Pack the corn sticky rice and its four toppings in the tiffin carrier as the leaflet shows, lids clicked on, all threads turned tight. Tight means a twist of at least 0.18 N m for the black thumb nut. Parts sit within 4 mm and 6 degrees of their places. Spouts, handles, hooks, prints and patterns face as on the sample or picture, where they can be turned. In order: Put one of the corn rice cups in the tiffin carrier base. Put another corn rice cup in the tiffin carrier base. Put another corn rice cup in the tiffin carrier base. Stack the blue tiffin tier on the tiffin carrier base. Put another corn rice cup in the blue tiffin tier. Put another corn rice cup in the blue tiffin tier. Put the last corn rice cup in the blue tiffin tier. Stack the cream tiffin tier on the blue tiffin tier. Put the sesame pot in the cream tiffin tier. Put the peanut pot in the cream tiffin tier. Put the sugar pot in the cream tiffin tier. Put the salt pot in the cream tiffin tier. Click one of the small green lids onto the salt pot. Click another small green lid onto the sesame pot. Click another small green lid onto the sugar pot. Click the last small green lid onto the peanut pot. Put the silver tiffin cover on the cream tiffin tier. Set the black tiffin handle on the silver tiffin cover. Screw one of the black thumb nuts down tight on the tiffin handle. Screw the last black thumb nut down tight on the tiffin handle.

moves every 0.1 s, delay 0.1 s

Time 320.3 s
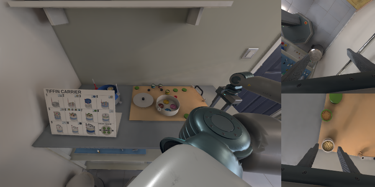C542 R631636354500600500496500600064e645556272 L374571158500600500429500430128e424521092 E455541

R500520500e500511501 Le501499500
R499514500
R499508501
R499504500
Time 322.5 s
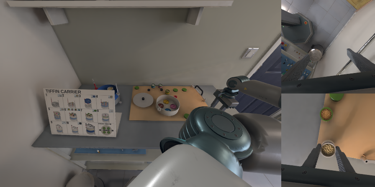C542 R630640354500600500496500600049e645558272 L374571158500600500429500430128e424521092 E455541

R450475525e499495536
R441482531e497496548
R437485532e495497553
R436485533e493499557
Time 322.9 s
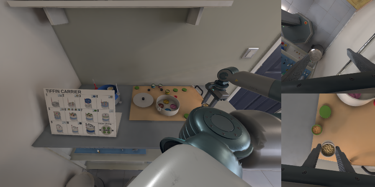C542 R614631362500600500496500600049e645556282 L374571158500600500429500430128e425521092 E455541

R436485532e490500559
R436485532e484498561
R436485531e482499561
R436485531e478499562
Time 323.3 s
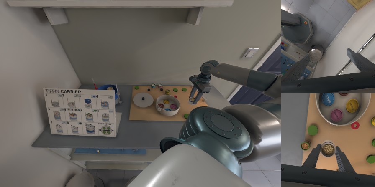C542 R593627373501600500496500600049e642555301 L374571158500600500429500430128e425520092 E455541

R436485531e474502563
R436485532
R436485532
R436485531
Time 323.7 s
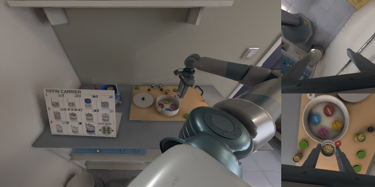C542 R575623382501600500496500600049e634555322 L374571158500600500429500430128e425520092 E455541

R436485531
R436485531
R436485531
R436485531
